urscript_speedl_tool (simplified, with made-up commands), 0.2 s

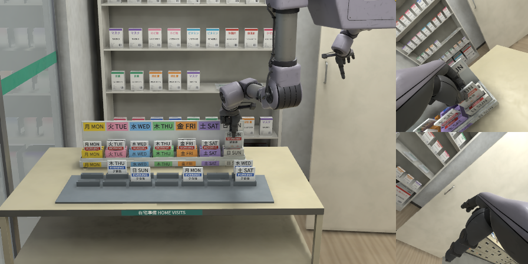R 675 393 2250, 31 89 35, 16 -41 90, 96, tips 15 -12 123, 26 105 124, 5 106 125, -16 106 122, -40 102 103. L 142 569 1809, 1 100 9, -7 9 -99, 0, tips 15 -40 124, 21 -56 125, 5 -55 125, -12 -43 56, -28 -40 50. Base. Camera 700, 0 30 95, 100 0 0

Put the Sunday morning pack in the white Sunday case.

right: speedl(in_tool([0.000, 0.000, 0.000, 0.00, 0.00, 0.00]), a=5)
right: rq_move(0)
right: set_thumb([0.000, 0.000, 0.000])
right: set_index([0.000, 0.000, 0.000])
right: set_middle([0.000, 0.000, 0.000])
right: set_ring([0.000, 0.000, 0.000])
right: set_little([0.000, 0.000, 0.000])
left: speedl(in_tool([-0.001, 0.007, 0.076, 0.00, 0.00, 0.00]), a=5)
left: rq_move(255)
left: set_thumb([0.000, 0.000, 0.000])
left: set_index([0.000, 0.000, 0.000])
left: set_middle([0.000, 0.000, 0.000])
left: set_ring([0.000, 0.000, 0.000])
left: set_little([0.000, 0.000, 0.000])
set_base([0.000, 0.000, 0.00])
